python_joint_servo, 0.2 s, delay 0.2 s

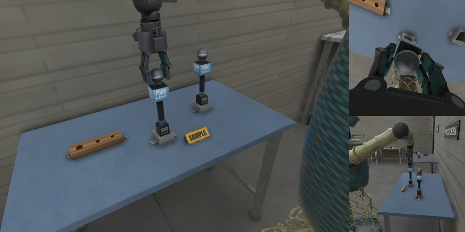R joints 120 27 66 109 -67 -74 -90, 664 2 277, 0 0 -100, -30 -95 0, 58. Torso joints 593. Base. Camera 167 455 526, 58 -62 -53, -75 -66 -6
arm.servo_j([2.089, 0.479, 1.160, 1.896, -1.174, -1.297, -1.571])
arm.gripper.move(0.058)
torso.move(0.593)
base.move(0.000, 0.000, 0.000)

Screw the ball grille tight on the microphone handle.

arm.servo_j([2.012, 0.503, 1.252, 1.896, -1.232, -1.366, -2.398])
torso.move(0.595)
